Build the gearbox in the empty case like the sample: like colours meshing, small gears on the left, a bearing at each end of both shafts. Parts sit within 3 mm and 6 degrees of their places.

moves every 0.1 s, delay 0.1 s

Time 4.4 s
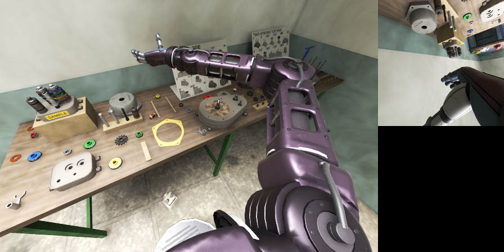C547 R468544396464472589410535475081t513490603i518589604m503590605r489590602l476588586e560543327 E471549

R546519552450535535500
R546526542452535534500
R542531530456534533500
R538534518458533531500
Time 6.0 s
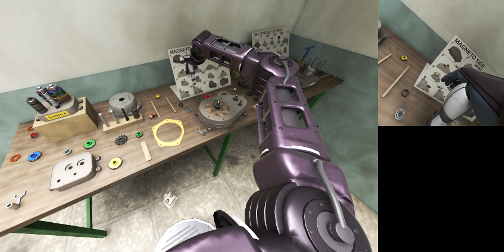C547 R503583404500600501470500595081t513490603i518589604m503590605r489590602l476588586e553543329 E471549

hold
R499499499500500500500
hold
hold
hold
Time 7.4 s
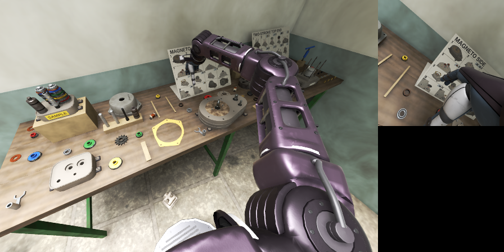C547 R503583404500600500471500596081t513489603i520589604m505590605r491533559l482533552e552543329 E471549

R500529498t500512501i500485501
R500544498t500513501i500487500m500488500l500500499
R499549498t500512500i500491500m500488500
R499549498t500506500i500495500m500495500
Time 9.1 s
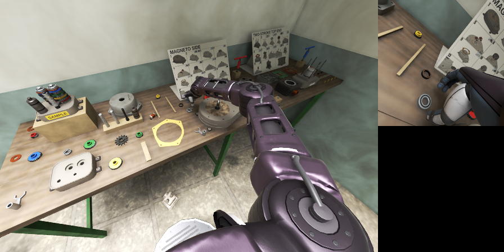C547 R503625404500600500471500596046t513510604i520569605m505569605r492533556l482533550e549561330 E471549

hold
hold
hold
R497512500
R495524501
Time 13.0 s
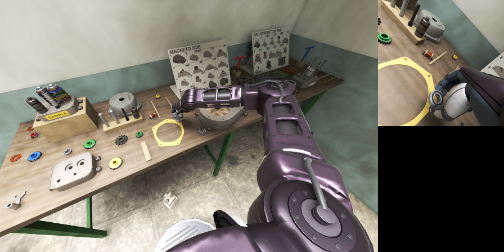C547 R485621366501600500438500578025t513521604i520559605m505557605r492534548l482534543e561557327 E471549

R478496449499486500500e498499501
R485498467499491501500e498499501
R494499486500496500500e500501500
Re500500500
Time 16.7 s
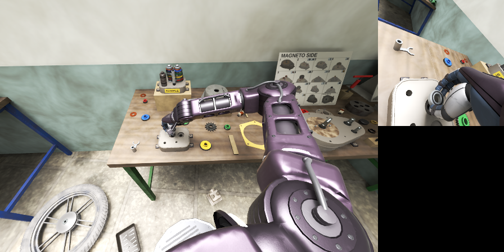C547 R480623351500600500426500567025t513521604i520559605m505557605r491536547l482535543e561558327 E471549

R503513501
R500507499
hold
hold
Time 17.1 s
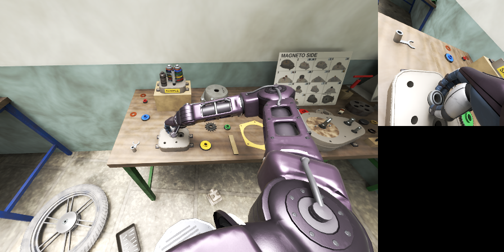C547 R481626351500600501426500567025t513521604i520558605m505557605r491536547l482535543e561560327 E471549

Rt500508498i499496499m500496499
Rt501500500i500499500m500499500
Rt500498500i500502500m500502500
Rt500496500i500504500m500504500
Rt500493500i500507500m500507500r500500501l500500501
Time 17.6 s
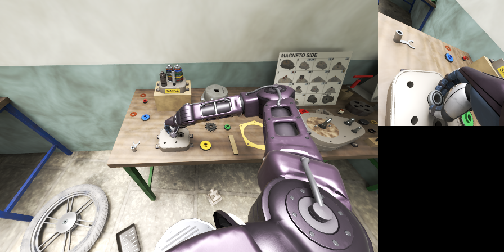C547 R480626351500600501426500567028t513519604i520560605m505559605r491536547l482535543e561560327 E471549

Rt500492500i500507500m500507500r501497503l500499503
Ri500506500m500504500r500498505
Rt499495500m500503500r500499503l501498504
R499497499r500500502l500500503
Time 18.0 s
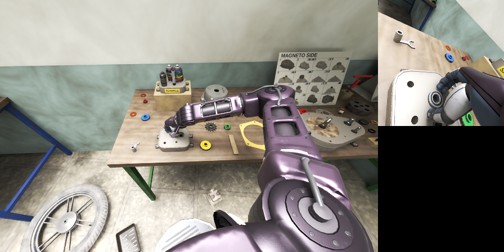C547 R481626351500600501426500567041t513513604i520567605m505565605r492534551l482534546e561560327 E471549

R499493499r500500502
R499483500t500501500i500498500m499500500l500500501
R499473500t500502500m500499500r500500502l500500501
R500473499t500503500i500497500r500500502
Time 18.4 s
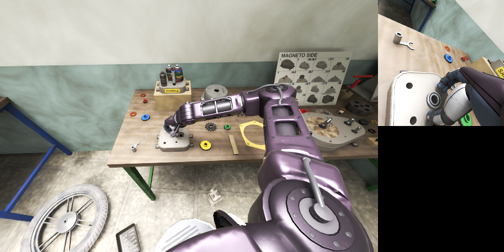C547 R480622351500600501426500567044t512511604i520567605m505567605r492534553l482534548e562558326 E471549

R499484498
Rr500500502l501500501
hold
hold
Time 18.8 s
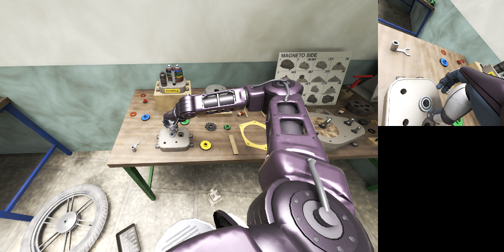C547 R480616351500600501426500567040t512513604i520565605m505566605r492534556l482534550e563556326 E471549

Ri500501500l500499500
Rt513504501i500509500m500504501r500500501
Rt535524494i501528496m500517502r500500514l500499505
Rt545542481i502545484m499537498r497523541l497506525
Rt532556467i502541480m498550487r494566539l489535537
Rt500557461i501524485m498542483r494583515l483564520
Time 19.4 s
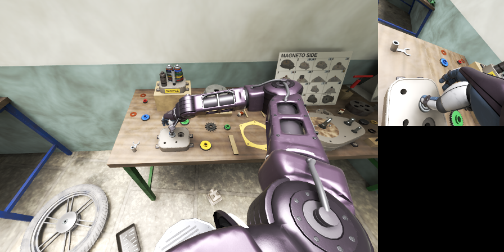C547 R480616351500600501426500567044t553540596i522600598m505591607r490539584l484534565e563556326 E471549

Rt488539472i500510492r497565491l484561501
Rt489519485i500506494m500509493l494533492
Rt497502499i497496504m500499500r500509493l499510494
Rt498487509i492471519m499469514r500485509l501496503
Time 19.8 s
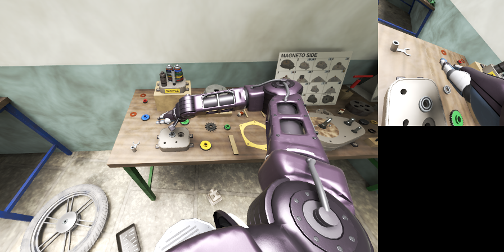C547 R480616351500600501426500567022t549586562i522617585m504624591r486616587l465596578e563556326 E471549

Rt491475512i492441523m500428504r503441510l506469509
Rt481465507i496433514m501420475r506419483l514441494
Rt473462496i499453503m502444459r505436461l514444473
Rr503472459l506466466
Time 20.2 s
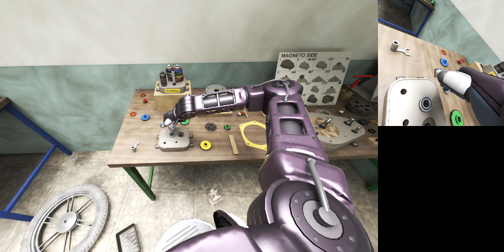C547 R480616351500600501426500567000t535560574i514557608m504546587r489547588l477552583e563556326 E471549

Rt489485497m501496486r501495479l503490477
Rt495495499m500499495l503499492
R500501500t497497499i500495499m500500498r500500497l502500496
R503507501l501501497
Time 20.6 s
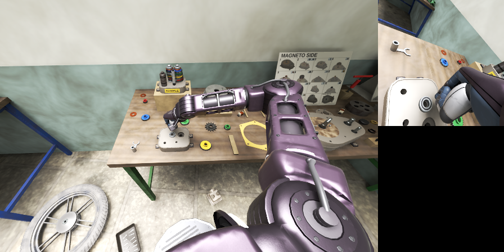C547 R480616351500600501426500567000t519539569i514545606m505536563r492534557l480532553e563556326 E471549

R506514503r500500499
R506518503
R505517503499500500500
R503513501e499502500
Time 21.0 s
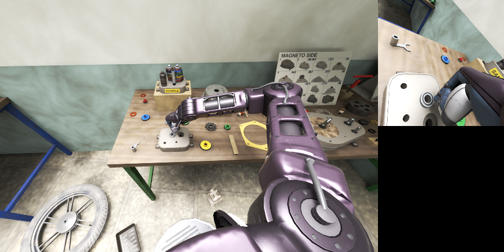C547 R482622352500600500426500567000t517537568i515539604m505536562r491534556l481533551e564559326 E471549

R501510500
R499508499
R500509498
R500510498i500502501
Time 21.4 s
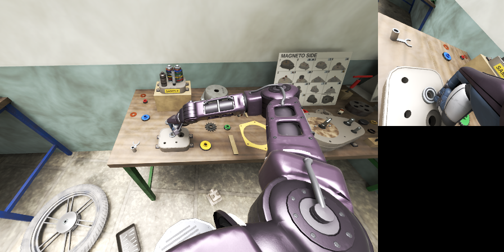C547 R483626353500600500426500567000t517537568i515538604m505536562r492534556l481533551e563560326 E471549

R500509498i500502501
R500510498
R500508498i499503501
R500498497i499504501
R500486497
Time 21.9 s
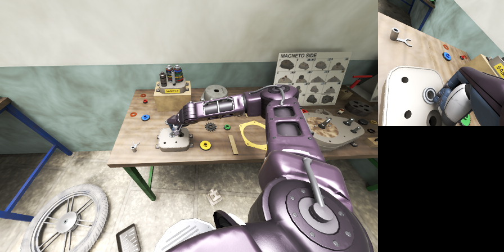C547 R483626353499600500426499567000t517537568i515537603m505536562r492534556l481533551e563560326 E471549

R499473499i499504501
R500468499i500502501
R500479498
R499491499
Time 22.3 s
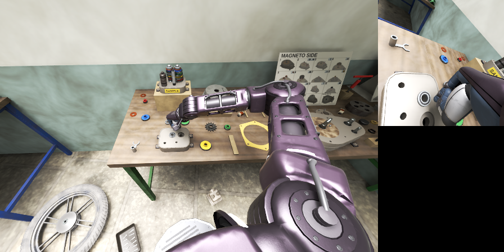C547 R483616353500600500426500567000t517537568i515539604m505536562r492534556l481533551e565555326 E471549

hold
hold
hold
R495507497
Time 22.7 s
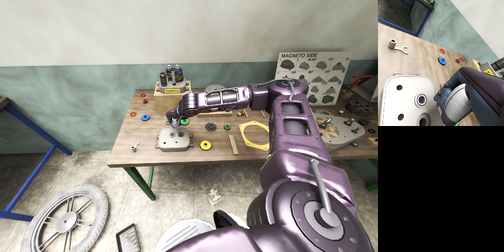C547 R483615353500600500426500567000t517537568i515540605m505536562r492534556l481533551e565555325 E471549

R490514495
R487517494
R488517494
R491515495
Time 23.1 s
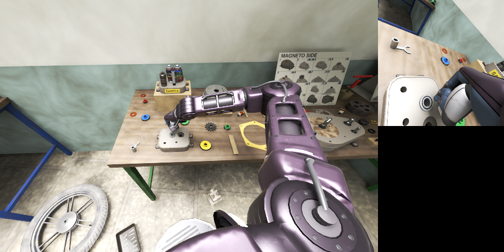C547 R479621351500600500426500567000t517537568i515540605m505536562r492534556l481533551e561559327 E471549

R495512497e493504502
R498510498
R499508499
R500509498
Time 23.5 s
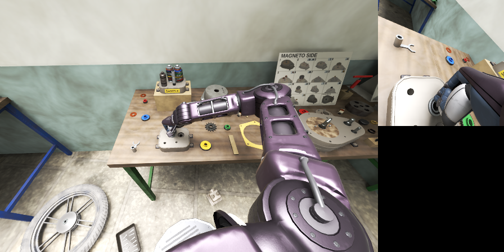C547 R477625351500600500426500567000t517537568i515539604m505536562r492534556l481533551e559560328 E471549

R500511498500500499500
R501512498
R501512498i499503501
Ri499503501
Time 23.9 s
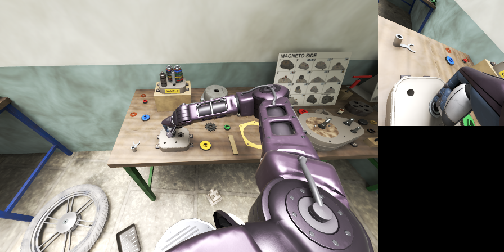C547 R477626352499600501426499567000t517537568i515538604m505536562r492534556l481533551e558561328 E471549

R502510498
R502499498i499504501
R502486498i499505501
R500473499
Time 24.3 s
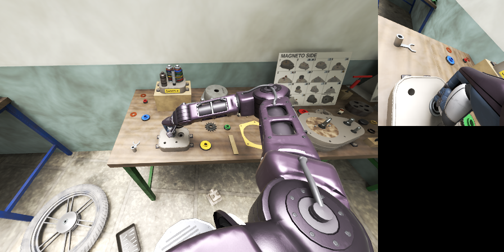C547 R478624351500600500426500567000t517537568i515539604m505536562r492534556l481533551e559559327 E471549

R499468498i500502501
R499478498i500501500
hold
hold
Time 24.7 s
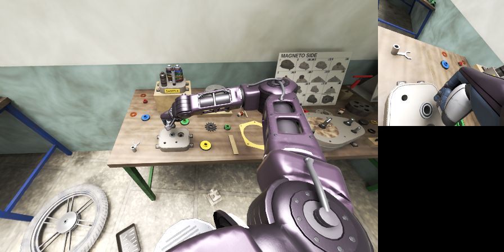C547 R477615351500600500426500567000t517537568i515540604m505536562r492534556l481533551e560556328 E471549

hold
R500499499
Ri500499500
Rt500501507i499506502m500500504
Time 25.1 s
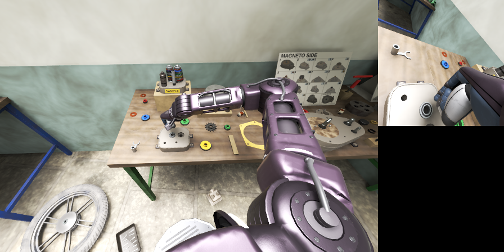C547 R478615351501600500426501567000t517537568i515540604m505536562r492534556l481533551e560556327 E471549

Rt499493524i500522504m499504519
Rt497473535i502538502m499520535l501500500
Rt496457529i504537499m500546537
Rt497460514i504529496m502545524
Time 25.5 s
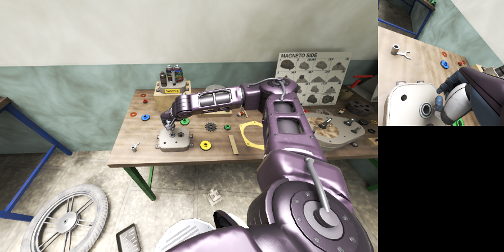C547 R478615351501600500426501567035t515516602i516573608m505553597r492534556l482533551e560556327 E471549

Rt498474502i504516497m501535509
Rt499488498m501517500
Rm500507500
hold
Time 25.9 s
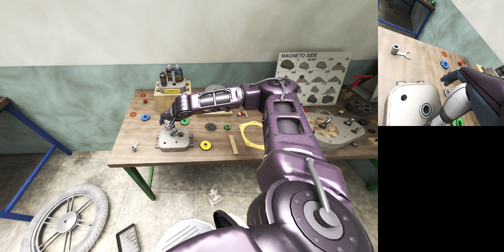C547 R478615351501600500426501567081t512490603i520589604m506589605r492534556l482533551e560556327 E471549

hold
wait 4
R496506518500495500500t500506502i500496501m500497500
R493513537500490500500t500517502i500486501m500488500e486498505
R491517548500488500500t500516501i500486501
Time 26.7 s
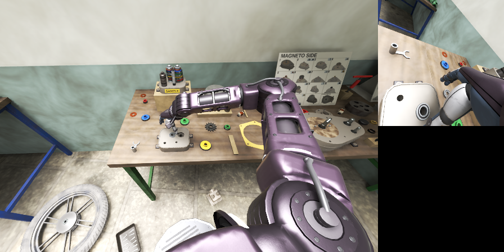C547 R476618358501600499422501562078t512494605i520584606m505586606r492534555l482533551e557555329 E471549

R491516549501488500500i500489500m500489500
R492515547501489501500t500507499m500489500
R492514545501490501500t500505500i500496500m500495500
R495509529501493500500i500496500m500495500
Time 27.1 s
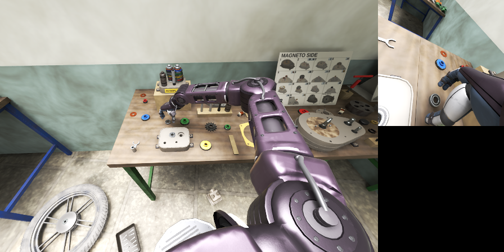C547 R473624377500600500413501549052t512508604i520573606m505572606r492534555l482533551e546559331 E471549

Rt500503500i500501500m500499500
Rt501508499i500499500m500497499r500500499l501500499
Rt500502500i500499500r500501500
Rt500507499i500494499m500496499r500500499l501500498
